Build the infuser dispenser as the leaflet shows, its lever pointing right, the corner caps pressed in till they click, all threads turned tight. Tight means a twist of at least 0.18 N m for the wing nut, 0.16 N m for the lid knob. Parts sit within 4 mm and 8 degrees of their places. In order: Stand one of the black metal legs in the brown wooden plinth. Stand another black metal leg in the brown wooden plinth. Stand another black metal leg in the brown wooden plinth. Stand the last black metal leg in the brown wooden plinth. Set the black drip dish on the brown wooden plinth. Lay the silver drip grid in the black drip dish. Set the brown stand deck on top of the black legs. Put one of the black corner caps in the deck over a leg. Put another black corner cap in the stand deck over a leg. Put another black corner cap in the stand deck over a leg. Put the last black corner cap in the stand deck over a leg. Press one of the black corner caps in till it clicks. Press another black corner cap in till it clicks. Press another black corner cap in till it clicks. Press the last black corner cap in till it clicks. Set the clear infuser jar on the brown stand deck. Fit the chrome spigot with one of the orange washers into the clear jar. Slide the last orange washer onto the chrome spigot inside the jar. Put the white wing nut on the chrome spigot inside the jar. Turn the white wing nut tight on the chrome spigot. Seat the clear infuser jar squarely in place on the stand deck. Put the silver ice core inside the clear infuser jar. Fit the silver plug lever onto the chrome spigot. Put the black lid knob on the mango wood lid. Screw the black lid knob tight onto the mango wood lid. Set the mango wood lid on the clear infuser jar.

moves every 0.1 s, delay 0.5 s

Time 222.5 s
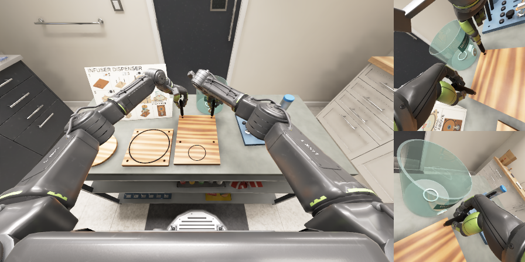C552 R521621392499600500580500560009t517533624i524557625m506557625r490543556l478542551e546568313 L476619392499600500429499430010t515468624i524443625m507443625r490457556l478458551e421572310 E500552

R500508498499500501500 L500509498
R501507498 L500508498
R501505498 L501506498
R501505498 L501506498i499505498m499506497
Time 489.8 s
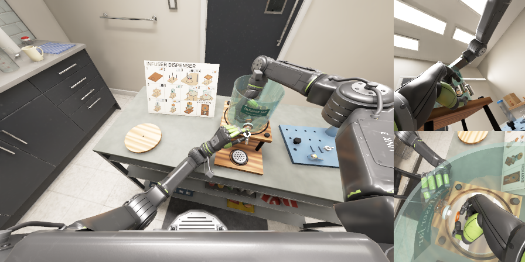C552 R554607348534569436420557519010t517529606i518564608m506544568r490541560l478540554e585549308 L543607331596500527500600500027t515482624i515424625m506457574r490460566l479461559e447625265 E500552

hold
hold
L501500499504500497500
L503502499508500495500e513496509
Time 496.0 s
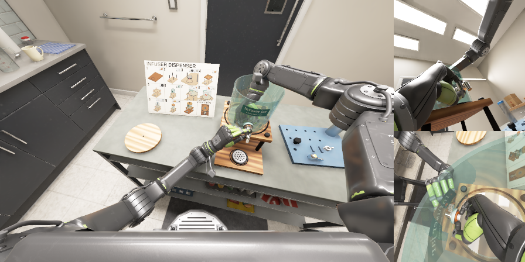C552 R553607342527564429421558522010t517529606i518564608m506544568r490541560l478540554e589549306 L546605332596499527501600501004t516465623i515435626m507455563r490457556l478459551e446623270 E500552

Rt500498500i500502500
Rt500495502i500505500
Rt500492500i499509500m500500502r500500502l500500501
Rt499494500m500500504l500500502
Rt499496500m500500505l500500503
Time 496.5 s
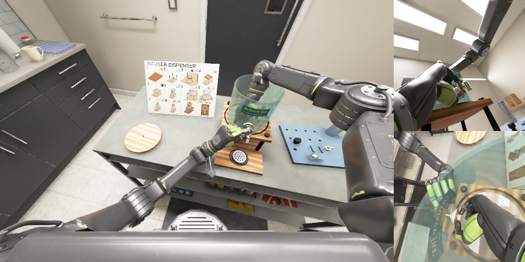C552 R553607342527564428421557522010t517529606i518564608m506544568r490541560l478540554e589549306 L546605332596499527501600501004t516465623i515435626m507455563r490457556l478459551e446623270 E500552

Rt500498500r500500502
R500498501501499500500m500500502r500500502
R501498507503498499500t500499499m500500501r500500502l501500501
R501497511505497499500m500500501r500500502l501500501
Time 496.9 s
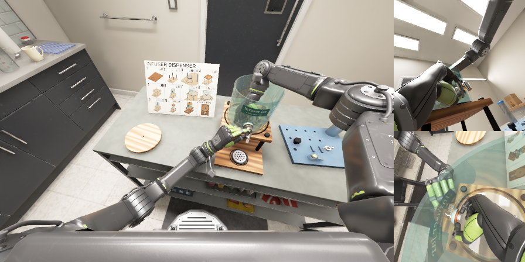C552 R552607342527564428421558522021t517522607i517572608m506544570r490541561l478540555e589549306 L546605332596499527501600501004t516465623i515435626m507455563r490457556l478459551e446623270 E500552

R501497512505496499500t500501500
R501498509504497499500t500501500r500500502l500500501
Rr500499501l500499501
Rr500499501 Lt503465483i510546471
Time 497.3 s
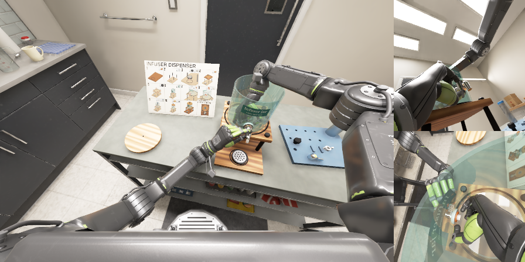C552 R553607342528565429421557522023t517520607i517573608m506544573r490541563l478540558e588549306 L546605332596499527501600501004t516465623i515435626m507455563r490457556l478459551e446623270 E500552

hold
hold
Lt501481493i504526490
Lt500500499i500499500
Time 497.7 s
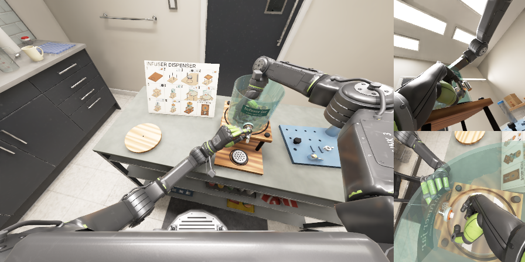C552 R554607347532569435421557522023t517521606i517573608m506544574r490541565l478540559e586549307 L546605332596499527501600501004t516465623i515435626m507455563r490457556l478459551e446623270 E500552

Lt500501499i500497500
Lt500503499i500495500
Lt500511500i500489500m500500502r500501502l500501502
Lt500516501i500486500m500501507r500503503l500501504
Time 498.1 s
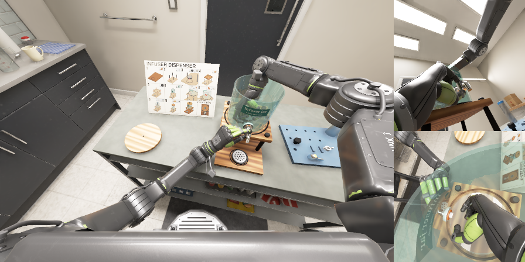C552 R554607347532569435421557522022t516521606i517573608m506544574r490540566l478539559e586549307 L546605332596499527501600501005t515465623i515436626m507455563r490457556l478459551e446623270 E500552

Lt500512502i500493500m500502507r500502506l500501503
L499498499t500505501i500499500m500501507r500501504l501501505
Lm499500505l501501504
Li500502500r500500502l501501504
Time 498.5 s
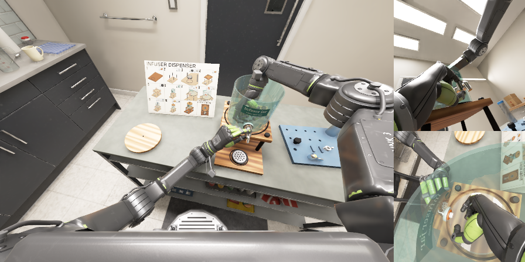C552 R554607347532569435421557522022t516521606i517573608m506544574r490540566l478539559e586549307 L546605332596499527501600501010t515469623i515432625m507455563r490457556l478459551e446623270 E500552

R500495500501500500500 L497499498m500500502r500500502l500500502
R500487502503498500500 L492499497r500500502
R500478504505497501500 L486499495r500500502l500500501e493504491
R499470505507496502500 L481499493r500500502e491506486
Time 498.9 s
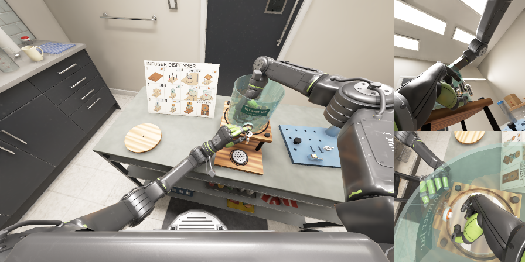C552 R554607347532569435421557522022t516521606i517573608m506544574r490540566l478539559e586549307 L546605332596499527501600501027t515482624i515423626m507457571r490460561l478460556e446623270 E500552

R500466505509495502500e503480496 L479499490499500502500r500500502e487506484
R501464506509495502500e503479496 L479499487498500506500e480506483
R501464506509495502500 L482500483497500511500e473504484
R500463505510495502500 L487500479496500515500e464500490
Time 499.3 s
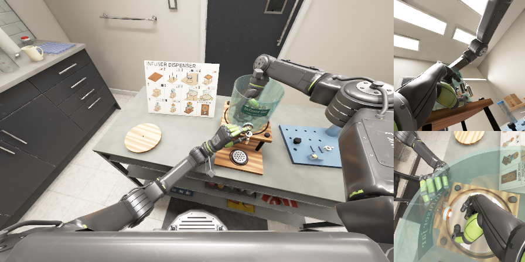C552 R554604348533571437420556522022t516521606i517573608m506544574r490540566l478539559e587546307 L544605331596499527501600501026t515481624i515424626m506457574r490460564l478461559e444624268 E500552

R500462504511494501500 L492500476495501519500e457494500
R500461503512494501500 L493501474494501521500e451486513
R499461502512494501500 L493500474494501521500e447474529
R499464502510496501500 L493500476494500519500e449460546
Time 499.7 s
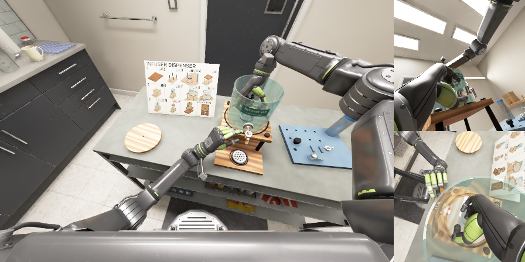C552 R555588352534580451417550523022t516521606i517573608m506544574r490540566l478539559e589538305 L535606326596509527491600498026t515481624i515425626m507457574r490460566l478461560e436626260 E500552

R499466501507497501500 L494500478494500518500e457447558
R500471500 L494502482495500516500e471444556
R500476499501499500500 L494502487496500512500e484451544
R500486499 L496501492498500507500e494471525
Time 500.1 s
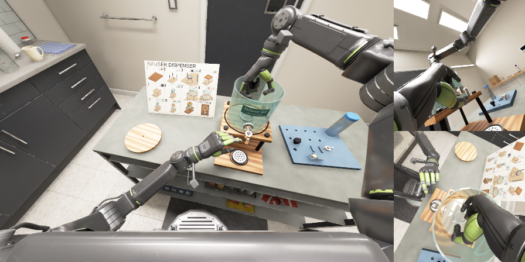C552 R555574355536587466414545524022t516521606i517573608m506544574r490540566l478539559e592529301 L532608317590535525466594491026t515481624i515425626m507457574r490460566l478461560e416620266 E500552

L499500496499500503500e499490509
R499499498
hold
hold
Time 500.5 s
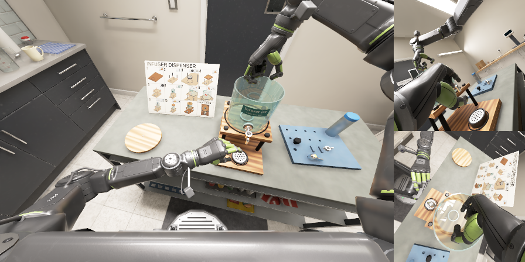C552 R556561356536590475413542525022t516521606i517573608m506544574r490540566l478539559e591524300 L530609309579558522444582485026t515481624i515425626m507457574r490460566l478461560e402599287 E500552

hold
hold
L500498499
hold
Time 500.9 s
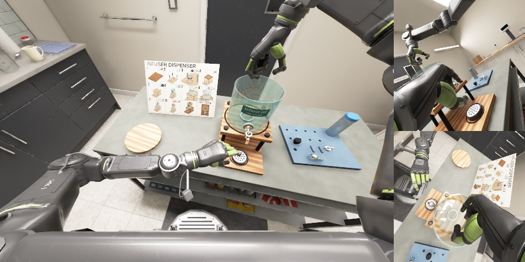C552 R555559356537590475413542524022t516521606i517573608m506544574r490540566l478539559e590524300 L529609308576561521441579484026t515481624i515425626m507457574r490460566l478461560e402596289 E500552

L500499498
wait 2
Rt500499502i499501502
Rt501494510i498508511
Rt502483516i498521516
Rt500473515i499527513
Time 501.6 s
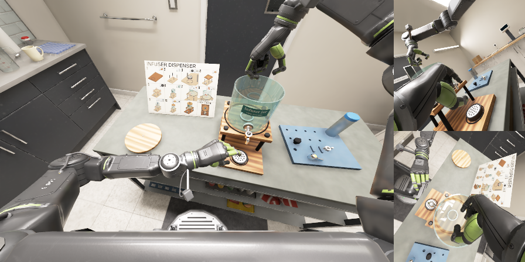C552 R555559356537590475413542524022t516521606i517573608m506544574r490540566l478539559e590524300 L529609308576561521441579484026t515481624i515425626m507457574r490460566l478461560e402596290 E500552

Rt498474507i501521504
Rt498483501i501511499
Rt498493499i501503499
hold
Rt499501500i500499500
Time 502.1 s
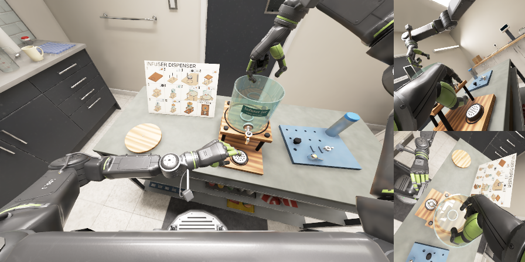C552 R555559356537590475413542524050t518505622i514595625m506544574r490540566l478539559e590524300 L529609307576561521441579484026t515481624i515425626m507457574r490460566l478461560e402596290 E500552

R498499499501501500500t500511501i500487501 L492497500
R495499500503504500500t500515501i500483501 L481495502500500501500
R490499500505506500500t500514501i500485501 L467493504
R486499501507508500500t500512500i500486500 L456490505499499501500
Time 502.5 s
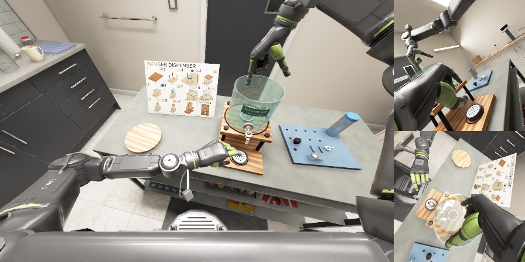C552 R555559356537590475413542524071t515488623i515605624m506544574r490540566l478539559e590524300 L529609308576561521441579484026t515481624i515425626m507457574r490460566l478461560e402596290 E500552

R485499502508510500500t500512500i500487500 L450489505499499502500
R486499502508510501500t500513500i500490500 L448489505500499502500
R486500502508510501500 L449489505500499502500
R486500502508510500500i500494500 L450489505499499501500
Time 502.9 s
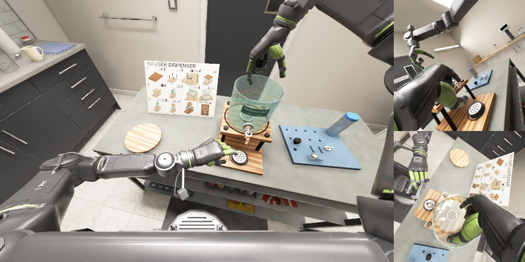C552 R554559356535591477414541530049t515502625i515589625m506544574r490540566l478539559e591523299 L522608309576562521440578484026t515481624i515425626m507457574r490460566l478461560e395593287 E500552

R487500502508510500500t501518496i502479495m500500498r500500498l501501498 L450489506499499502500
R487500502508509501500t500505499i500493499m500499500r500499500l501500500 L451490506e480490460
R487501502508509501500t500497500i499506501m500500501r500500501 L451489507500499502500e485491461
R487501502508510500500 L450489507499499502500e488491464
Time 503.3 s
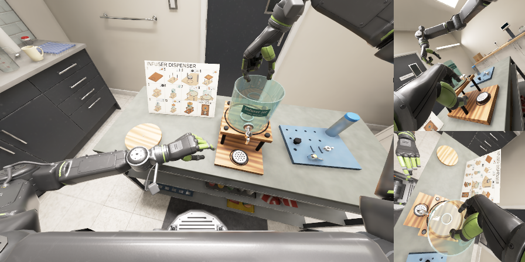C552 R547560358532593483420536549028t515517625i515576625m506544574r490540566l478539559e594523298 L497603312573565522438576482026t515481624i515425626m507457574r490460566l478461560e379585273 E500552

R487500502508510500500 L450488507499498503500e489484469
R486500502508510500500 L451488507498496506500e489476475
R489499502507508501500 L460488506497495507500e490473481
R493500501504505501500 L474491503497495507500e493474490
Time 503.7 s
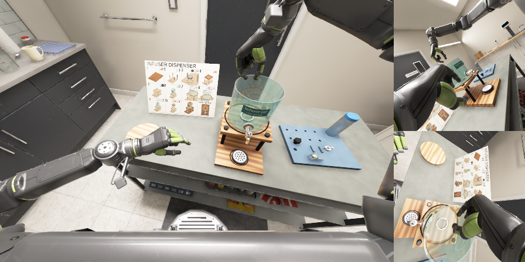C552 R542560360530595489427530562016t515524623i516567624m506543574r490540566l479539559e594521297 L478599315571566522437575480026t515481624i515425626m507457574r490460566l478461560e369580255 E500552

R497500500503504500500 L484492502498496507500e494474495
R497500500503503500500 L486492502498496507500e495474496
R497499500503503500500 L486493502498496506500e496475496
R496499499502503500500 L487493500498496506500e498483495
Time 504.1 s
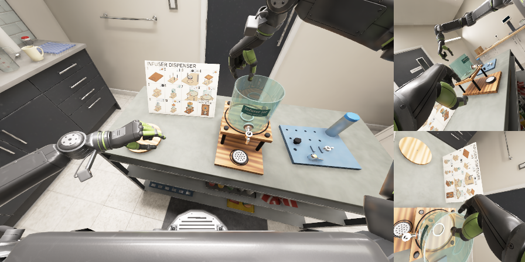C552 R536561362529596496437522574027t515518624i515575626m506544574r490540566l479539559e594519296 L458595318565572523432569475026t515481624i515425626m507457574r490460566l478461560e365570243 E500552

R495499500503504500500e496494500 L485490500497495510500
R492500501505506500500 L480487501495492515500
R490500501507508500500 L476485504494489518500
R488500501507509501500 L473484505493487520500
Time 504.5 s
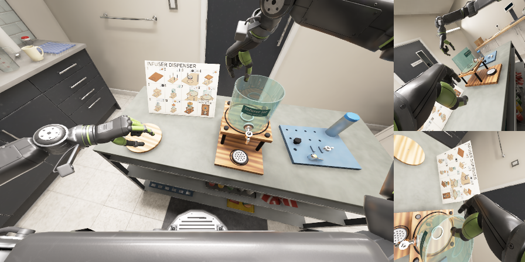C552 R534561363528596498441519578027t515518624i515575626m506544574r490540566l479539559e593519296 L450592319556579524428561468026t515481624i515425626m507457574r490460566l478461560e362559241 E500552

R488500502507510501500 L472483505493485522500
R487501502508510500500 L472483506492485524500
R488500502508509500500 L474484505492486523500
R490500502506507500500 L478486504494488519500
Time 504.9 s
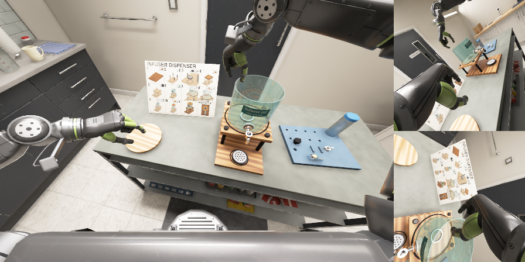C552 R530561363529596502448514584027t515518624i515575626m506544574r490540566l479539559e591516297 L440588320537590524422544456026t515481624i515425626m507457574r490460566l478461560e362558238 E500552

R494500501505506501500 L484489503496491514500
R497499499 L492493501498495508500
L499497499
hold
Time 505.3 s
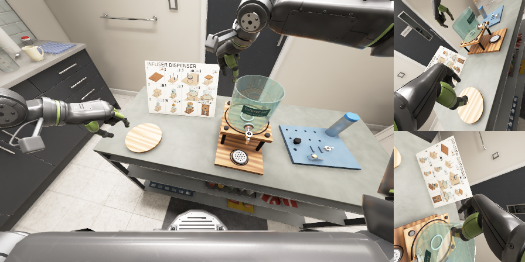C552 R525562365529595509460504592027t515518624i515575626m506544574r490540566l479539559e586514298 L427582322502599517424512436026t515481624i515425626m507457574r490460566l478461560e362551242 E500552

hold
hold
hold
R503499499 L502500499
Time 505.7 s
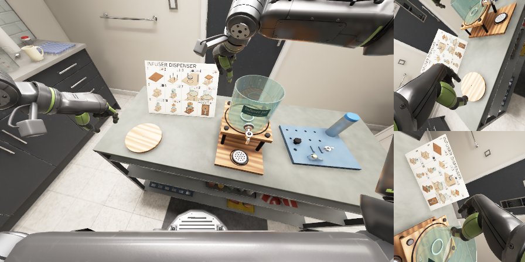C552 R523562366529595511465499594027t515518624i515575626m506544574r490540566l479539559e584513299 L422579323488598512429500430026t515481624i515425626m507457574r490460566l478461560e362546245 E500552

R504499499 L503500498
hold
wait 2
B500498500
B499493498
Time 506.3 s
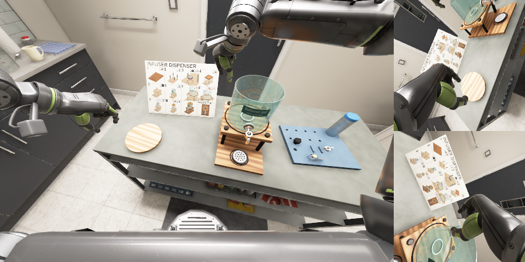C552 R523562366529595511465500594027t515518624i515575626m506544574r490540566l479539559e585513299 L422580323488598513429500430026t515481624i515425626m507457574r490460566l478461560e362546245 E500552

B498485496
R504499498500500500500 B498476494
R506499498 B497468492
B496460489
